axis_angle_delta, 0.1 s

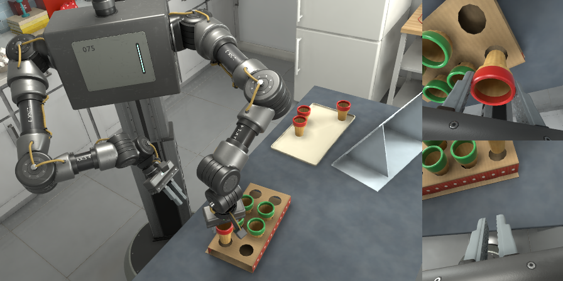R 354 120 973, 38 49 -79, 79 -61 0, 13. L 492 243 976, -29 -4 -96, 15 -99 0, 53. Base. Camera 1224 216 1905, -77 3 -63, 12 99 -11

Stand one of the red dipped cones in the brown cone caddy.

right position: 0.0 0.0 0.0
left position: 0.0 -0.1 -1.3; rotation: -0.04 0.01 -1.00 0.3; gripper: 5.2
base: 0.0 0.0 0.0
